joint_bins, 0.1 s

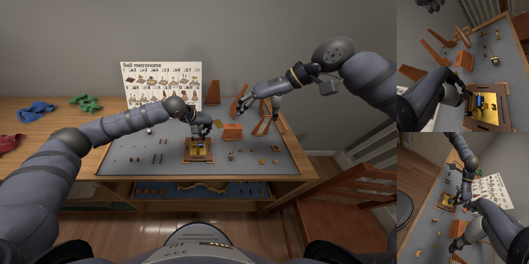R joints 87 62 -72 108 111 -73 -29, 476 -199 1086, 0 0 -100, 25 97 0, 96, tips 15 -12 123, 21 106 124, 4 106 125, -13 107 122, -28 104 102. L joints 67 27 -76 100 64 -58 11, 520 -25 926, 1 -2 -100, -51 86 -3, 1, tips 15 -36 124, 16 -59 125, 7 -44 67, -10 -41 59, -22 -41 54. Torso joints 703. Base. Head 0 50. Camera 127 0 1410, 64 0 -77, 0 -100 0

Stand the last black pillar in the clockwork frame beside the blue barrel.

128 128 128 128 128 128 128 255 128 128 128 128 128 128 128 128 128 128 128 128 128 128 128 128 129 123 127 127 133 128 0 128 128 128 128 128 128 128 128 128 128 128 128 128 128 128 129 128 128 128 128 128
